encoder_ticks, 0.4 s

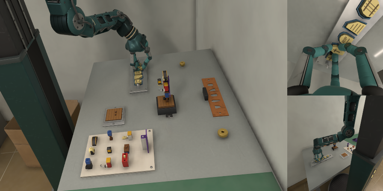R joints -57 -6 84 -39 -61 -104, 283 208 30, -1 3 -100, -100 7 1, 18, tips 0 -17 152, 16 9 152, -15 8 152. Torso joints 812. Base. Camera 288 -851 622, -1 81 -58, 99 -8 -12
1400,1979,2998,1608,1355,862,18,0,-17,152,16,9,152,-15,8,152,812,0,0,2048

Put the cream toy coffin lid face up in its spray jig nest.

1400,1983,2982,1604,1364,869,3,0,-7,147,3,2,146,-1,1,144,812,0,0,2048
